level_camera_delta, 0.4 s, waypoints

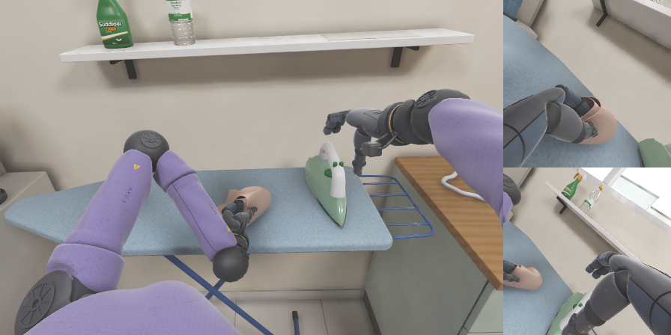R 168 266 505, -15 90 40, -30 -43 85, 83, tips 17 -11 104, 26 92 106, 7 92 106. L -28 483 597, 62 19 76, 78 -8 -62, 0, tips 17 -32 107, 26 -48 108, 7 -48 108. Camera 1420, -2 51 86, 100 5 0

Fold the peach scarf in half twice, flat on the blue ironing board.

R500500500t500500500i500500500m500500500 L517518488488497489499t505461477i500528481m500518490
